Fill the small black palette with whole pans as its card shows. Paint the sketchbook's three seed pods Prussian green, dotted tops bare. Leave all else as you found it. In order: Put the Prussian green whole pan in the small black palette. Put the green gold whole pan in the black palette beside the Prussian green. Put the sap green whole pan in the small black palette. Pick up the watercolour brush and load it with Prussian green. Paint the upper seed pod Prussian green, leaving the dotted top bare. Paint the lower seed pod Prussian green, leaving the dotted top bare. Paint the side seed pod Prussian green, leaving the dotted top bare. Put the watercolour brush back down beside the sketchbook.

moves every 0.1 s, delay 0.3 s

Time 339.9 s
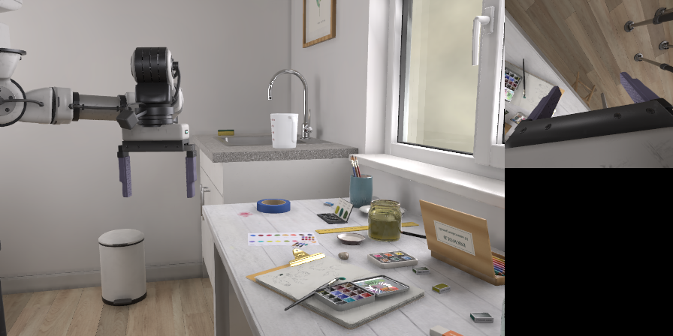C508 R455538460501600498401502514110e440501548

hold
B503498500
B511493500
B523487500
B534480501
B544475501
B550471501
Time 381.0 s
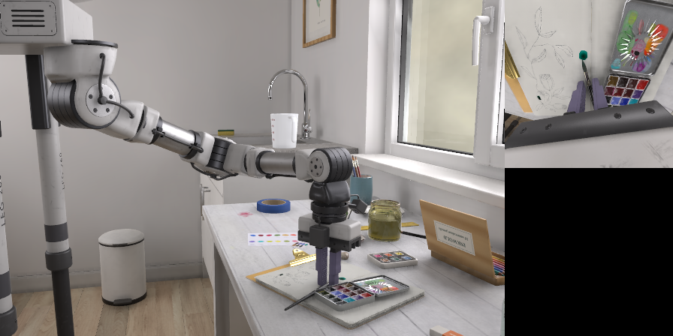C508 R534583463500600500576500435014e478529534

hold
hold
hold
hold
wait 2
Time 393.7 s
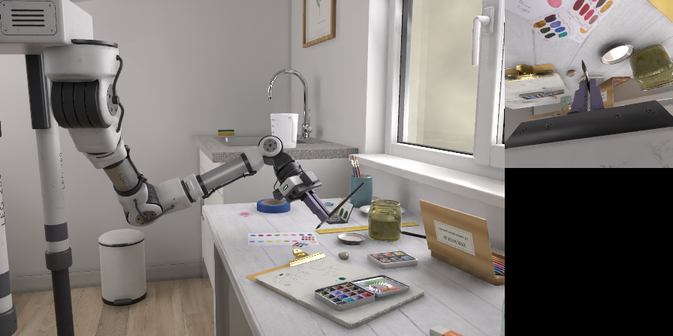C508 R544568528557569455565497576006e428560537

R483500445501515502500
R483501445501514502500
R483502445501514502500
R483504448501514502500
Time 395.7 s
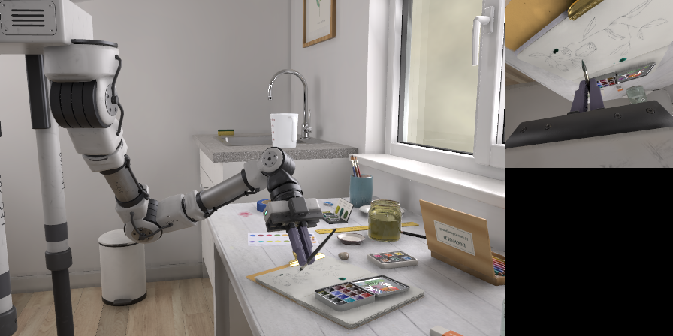C508 R525574469522574437594500533006e432567528

R500502500
R501501499
R502501499
R504501499
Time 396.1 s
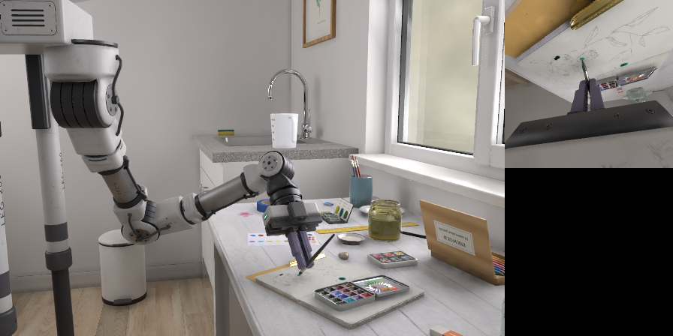C508 R525576470522574437594500533006e431568527

R505500500
R504500501
R501500503
R497500504
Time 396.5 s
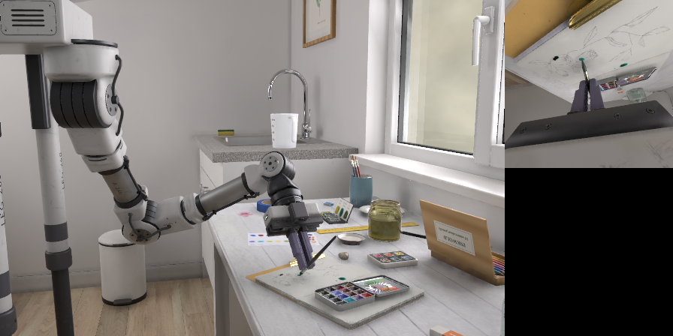C508 R525576469522575437594500533006e432568527

R496501501
R496500497
R497500497
hold
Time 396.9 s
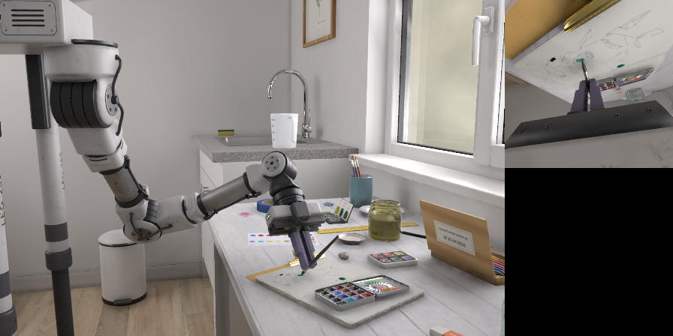C508 R526576471522574437594500533006e432567527

hold
hold
hold
hold
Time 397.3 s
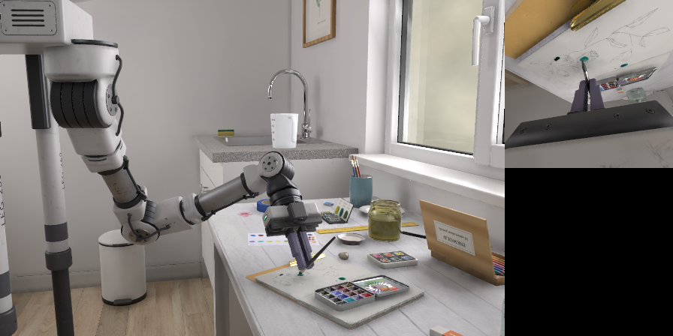C508 R525576470522574437594500533006e431568527

hold
R498500499
R496500499
R497501497
R499501496
R502501496
R503500497
R504500499
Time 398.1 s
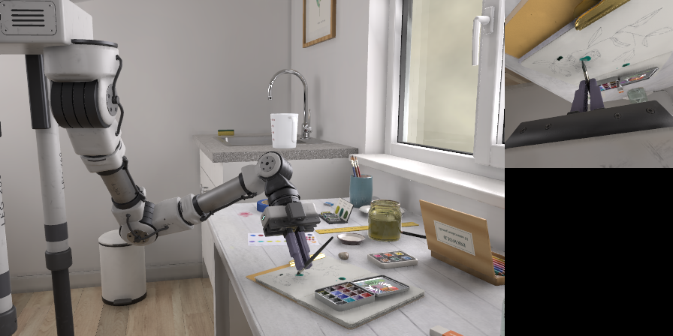C508 R524576469522574437594500533006e430568526

R505501500
R506501501
R506500501
R506500501
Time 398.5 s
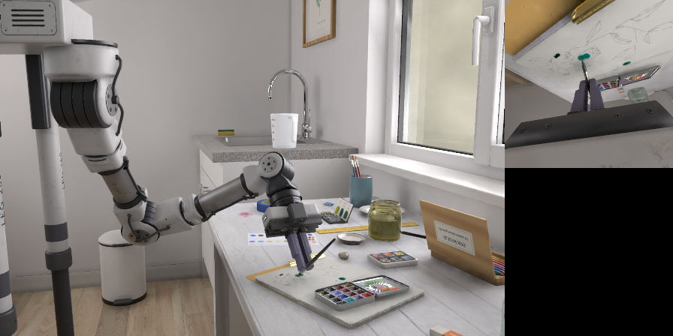C508 R525576468522574437594500533006e431568526

R505501501
R504501502
R503500503
R504500504
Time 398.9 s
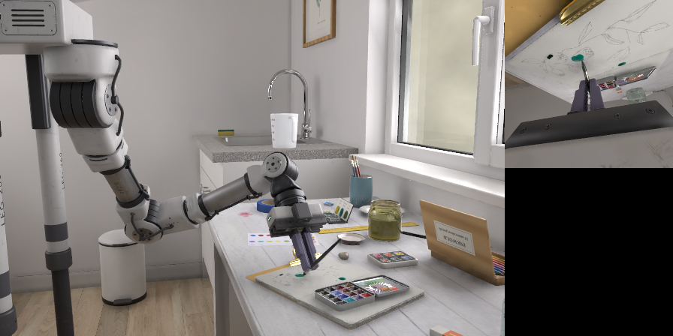C508 R527577468522574437594500533006e434567527

R504501504
R501501503
R497501501
R495501501
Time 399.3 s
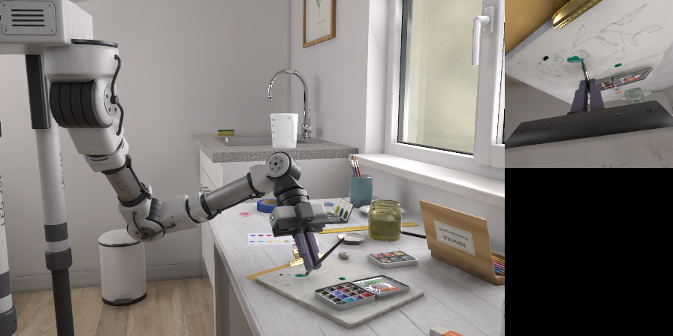C508 R528577469522574437594500533006e434567528

R495501501
R496500501
R497500501
R498501503
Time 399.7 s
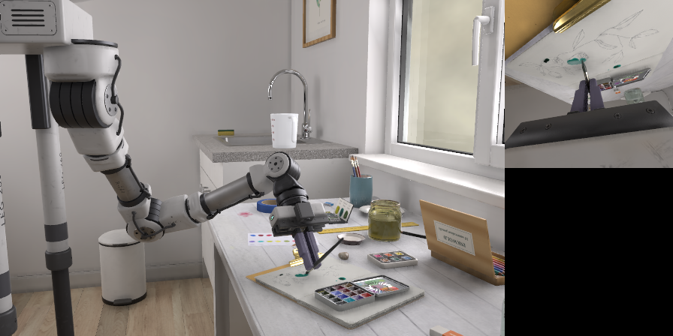C508 R528577470522574437594500533006e433567528

R499501504
R499501505
R499501505
R498501502
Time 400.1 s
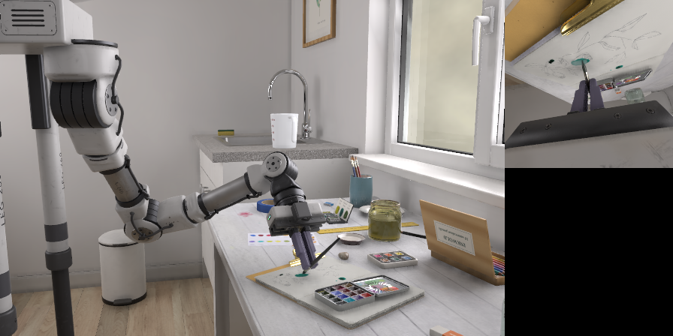C508 R527577471522574437594500533006e432567528

R497501497
R495500494
R495500494
R496500495
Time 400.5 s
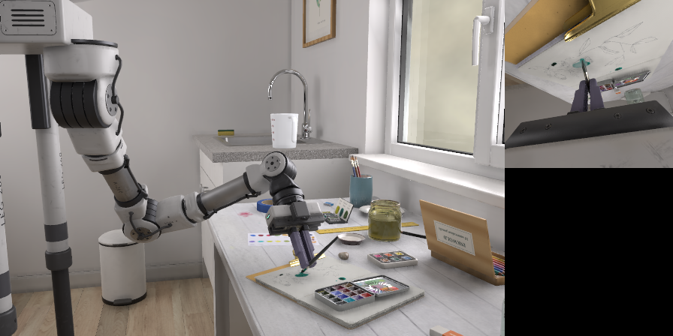C508 R526577473522574437594500533006e431567528

R497500495
R498501495
R499500496
R500499498
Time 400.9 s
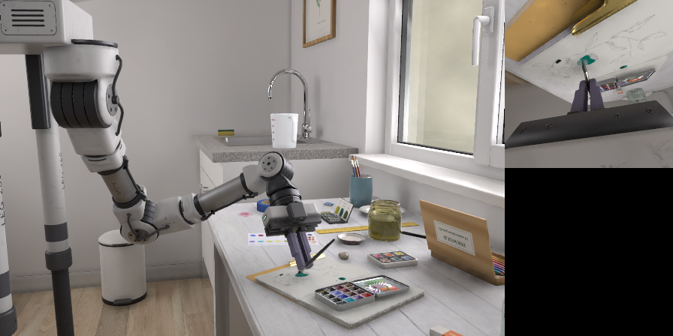C508 R524577470522574437594500533006e430568527

R500497499
R493495500
R484494499
R481499497
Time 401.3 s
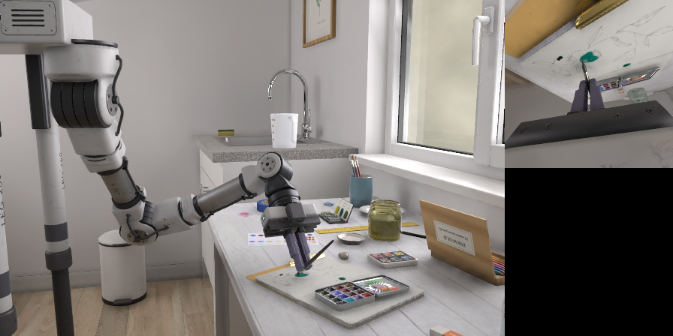C508 R524577469522574437594500533006e430568526

R483504496e484508490
R490505497
R496504499
R501503500
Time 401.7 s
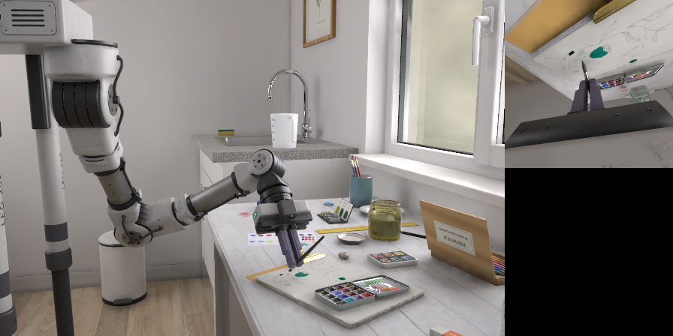C508 R519575469522574437594500533006e426570525

R504501501
R503500503
R500501504
R497501501
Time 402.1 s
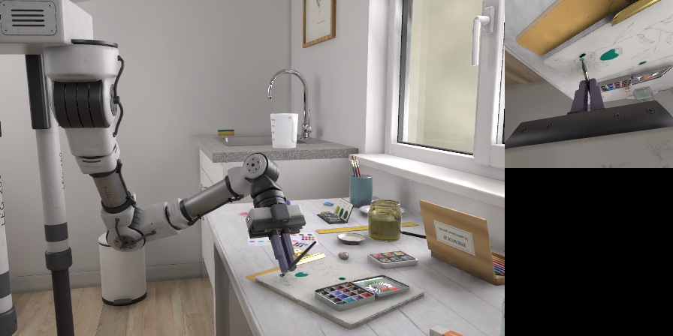C508 R516577468522574437594500533006e424571524

R496500498
R498500497
hold
hold
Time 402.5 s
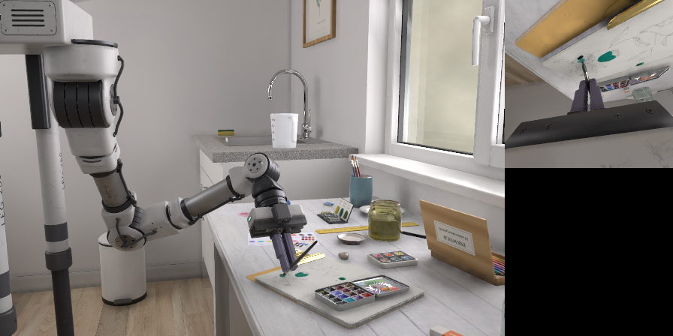C508 R516577469522574437594500533006e423571524

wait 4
R501500497
R502500495
R504501496
R506501500
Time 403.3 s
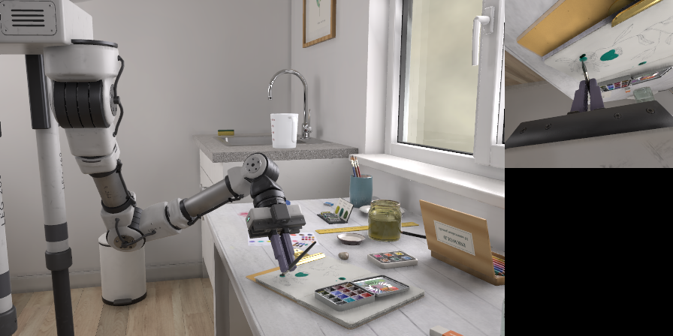C508 R516577468522574437594500533006e423571524

R508501501
R508501501
R506500501
R504500502
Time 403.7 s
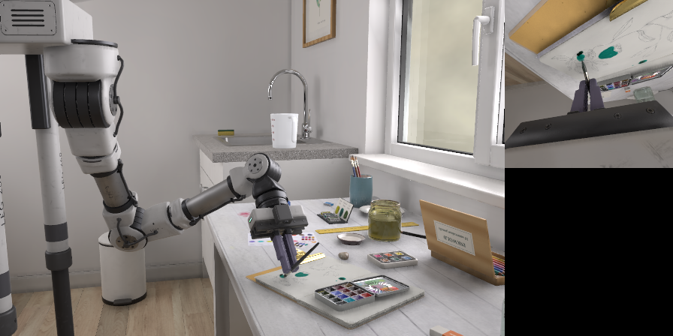C508 R517577467522575437594500533006e425571524

hold
R500501501
R497501501
R496500501
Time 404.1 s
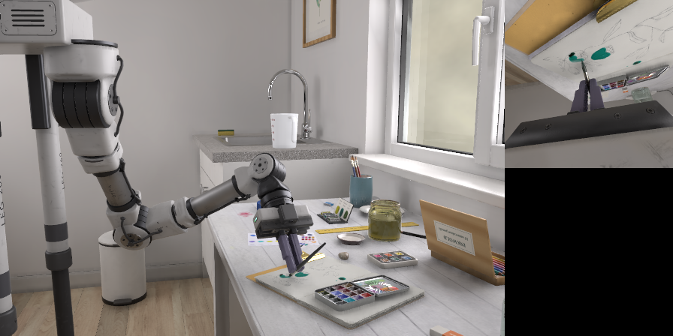C508 R520577467522574437594500533006e427570524

R496501501
R496501501
R497501503
R497500504
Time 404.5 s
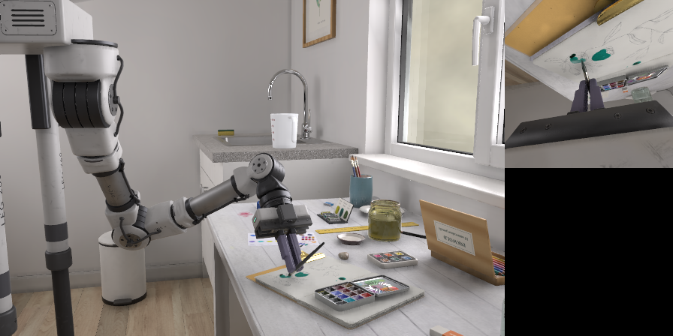C508 R519577468522574437594500533006e425570524

R498501505
R499501505
R500501505
R500501505
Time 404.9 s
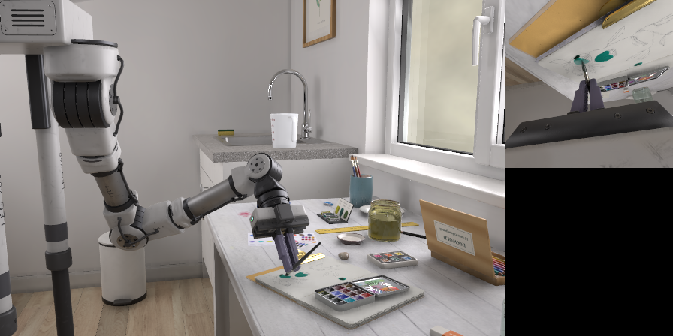C508 R518577469522574437594500533006e424570524

R499501502
R497501500
R496501497
R495500496
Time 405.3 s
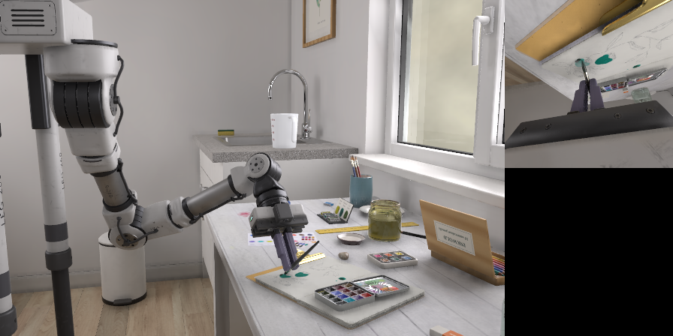C508 R517577470522574437594500533006e423570525

R495500495
R495501495e497504494
R496501494e498504494
R497500493e499502495
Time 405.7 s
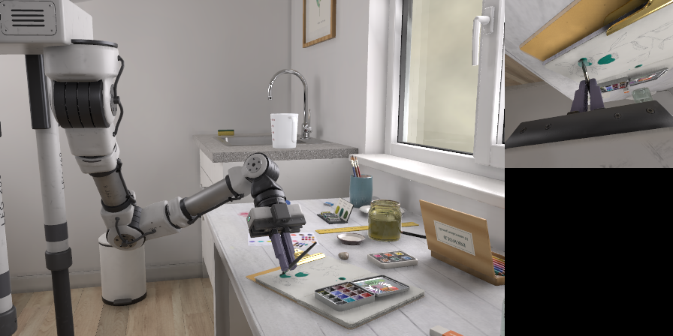C508 R516577470522575437594500533006e422571524

R501500494
R504501496
R506501498
R506500499
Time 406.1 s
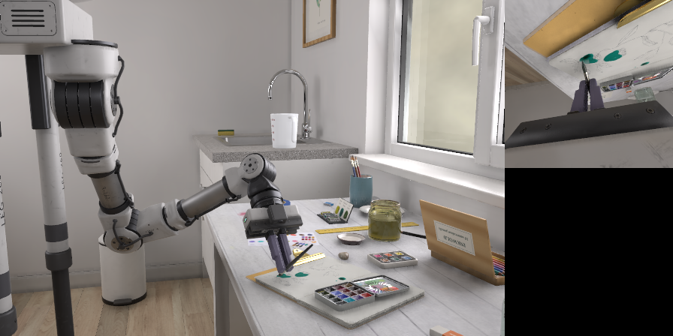C508 R514577467522575437594500533006e421572522

R503499500
R501497500
R500495494
R501495487
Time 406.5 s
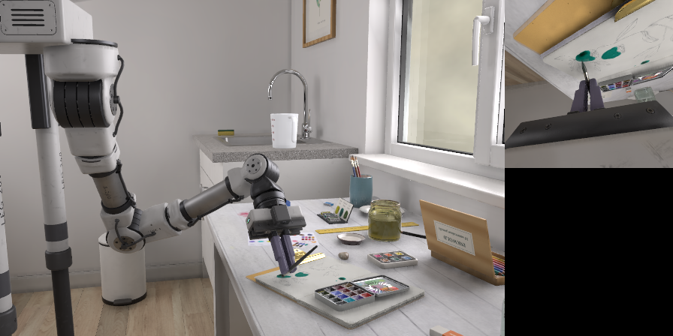C508 R516577466522575437594500533006e423571522

R502499482
R502504482
R501505488
R500504496
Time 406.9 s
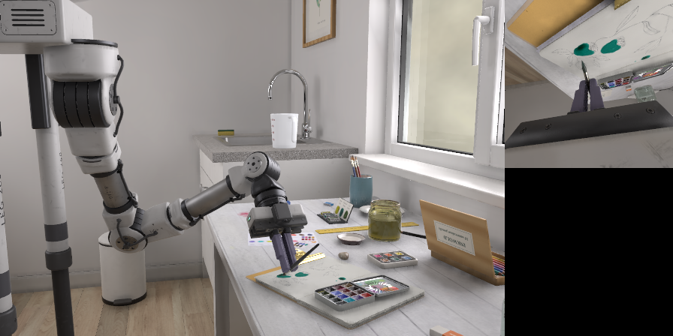C508 R516576464522575437594500533006e425571522

R500502500
hold
R499501502
R498501502
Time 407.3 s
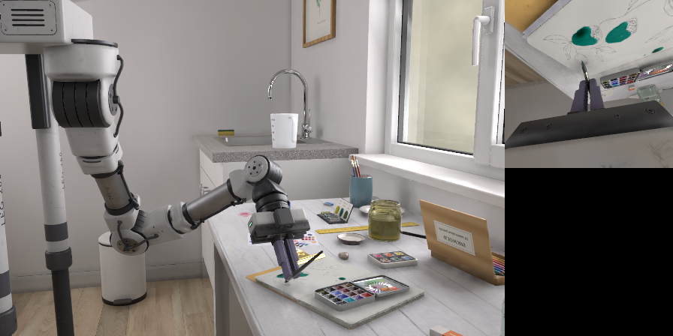C508 R517577459522574437594500533006e426572521

hold
R500501499
hold
R500500498
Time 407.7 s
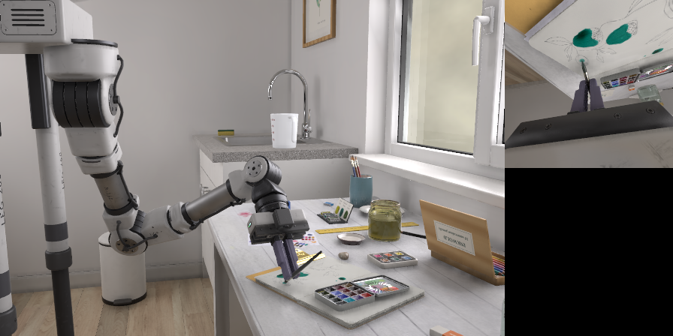C508 R516577459522574437594500533006e425572521

hold
hold
hold
hold
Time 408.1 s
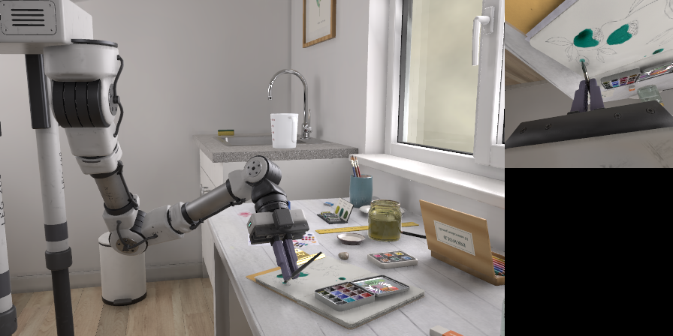C508 R516577459522575437594500533006e426572521

hold
R499500497
R499500495
R501501497
R504501501
R507501503
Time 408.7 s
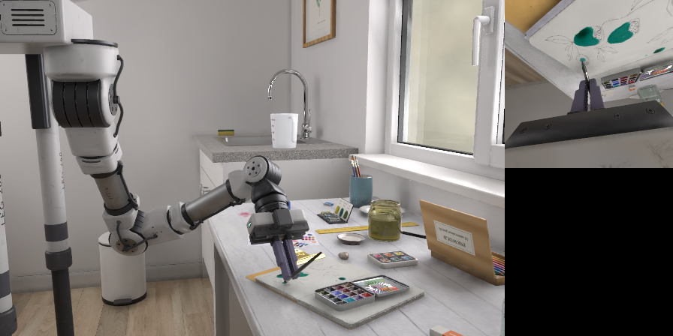C508 R516577459522574437594500533006e426572520

R507501503
R503501502
R499501504
R497501505
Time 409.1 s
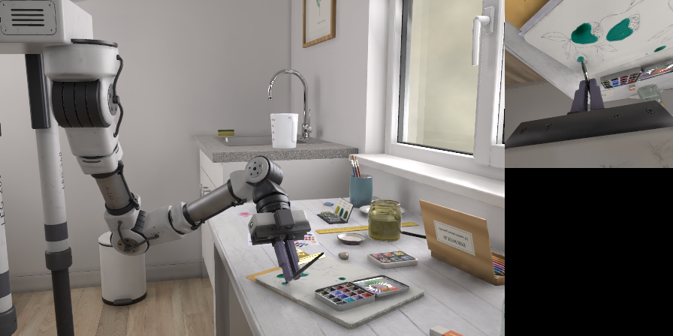C508 R518577458522574437594500533006e427572521

R496501505
R494501504
R494501504
R495501502
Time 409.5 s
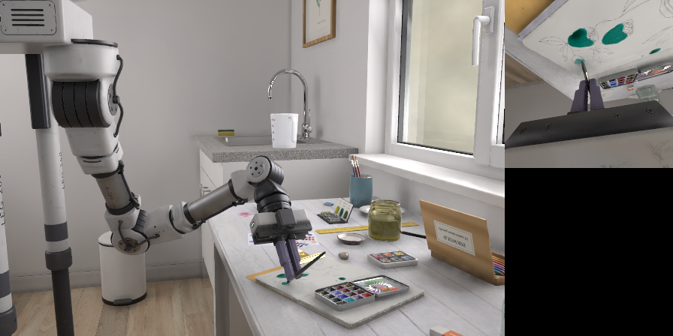C508 R518577459522574437594500533006e426572521

R497501499e497503496
R498501497
R499501495
R500501495
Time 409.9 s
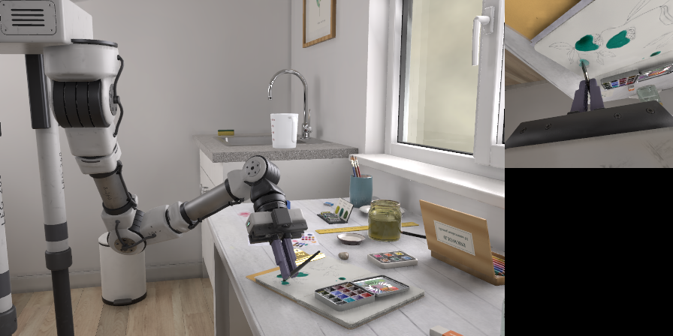C508 R516577461522574437594500533006e424572521

R501501494
R502501493
R503500494
R503499497
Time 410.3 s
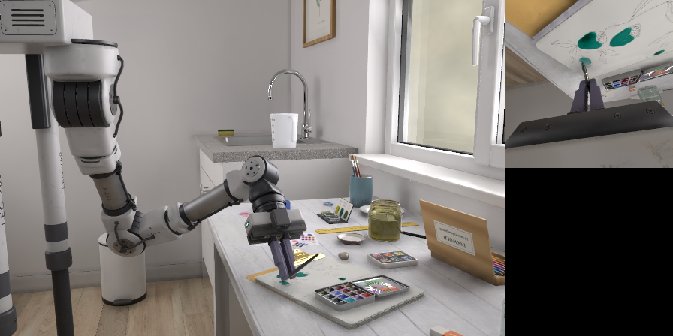C508 R515578460522575437594500533006e424573520

R502497499
R500491501
R500488503
R500491502
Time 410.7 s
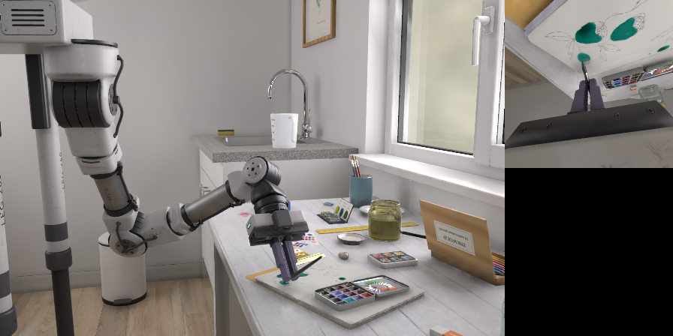C508 R516577458522574437594500533006e426573519

hold
hold
hold
hold
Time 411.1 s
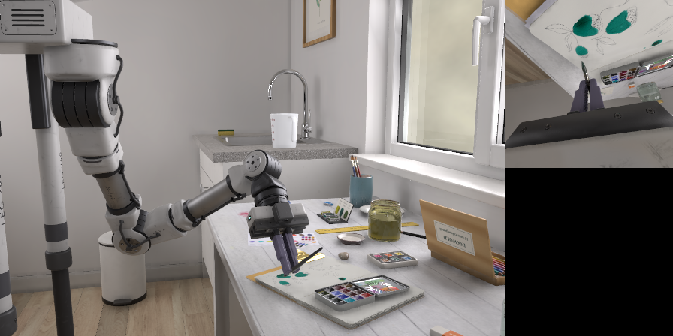C508 R516574458522574437594500533006e428572521

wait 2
R502499501502503500500
R504498501504507499500
R506499502507511499500
R508500502509514498500
R508500502509515498500
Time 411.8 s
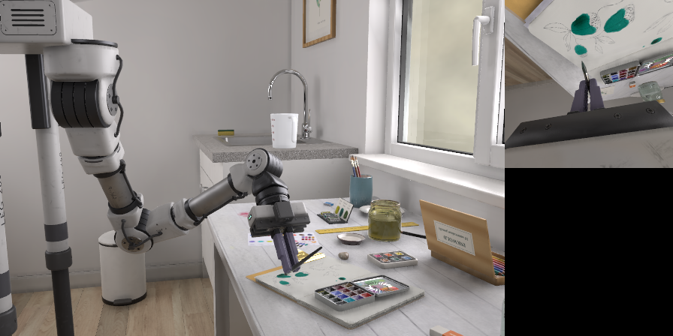C508 R517573458520576438595499530006e428572521

R508501503509515498500
R509502503510516498500
R509502503510516498500
R509501503510516498500
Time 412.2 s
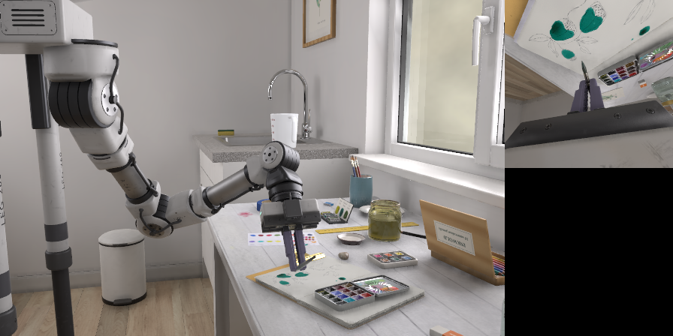C508 R520573459510582444599494510006e440564529

R509501503510515498500
R509501503510515498500
R509501503510516498500
R509500503510516498500e526474505
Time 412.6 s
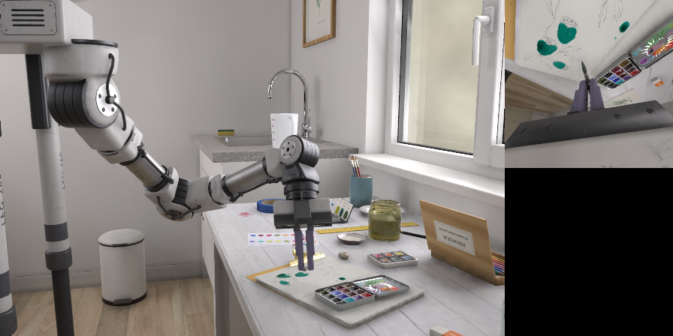C508 R524574460501590456599492486006e452555533

R509501504510515498500e526469507
R510502504510515498500e524471504
R510503504509516498500
R511505504509515499500
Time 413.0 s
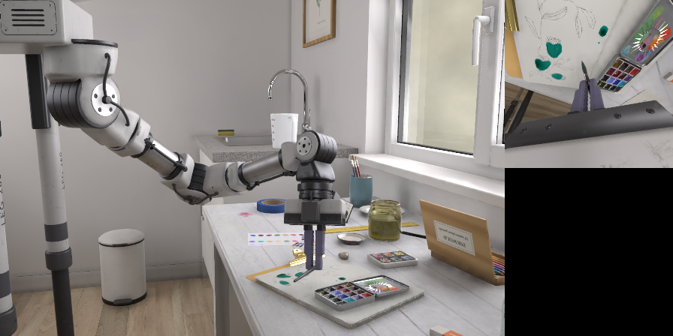C508 R528574461495596472591493460006e466542536

R510507504509513499500
R508511502507510499500
R506514502504507498500
R503515501
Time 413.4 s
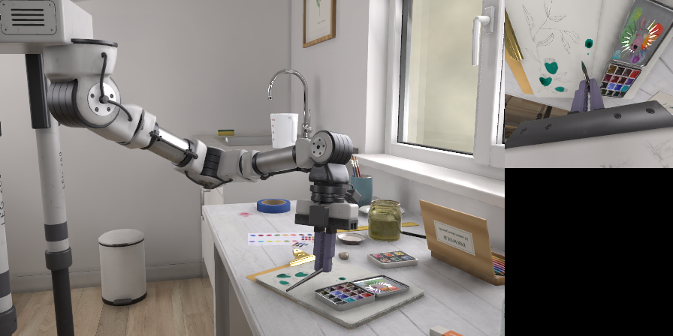C508 R532576463492599485582497442006e473536535

R501513500
R500508500500500500500
hold
R500500500
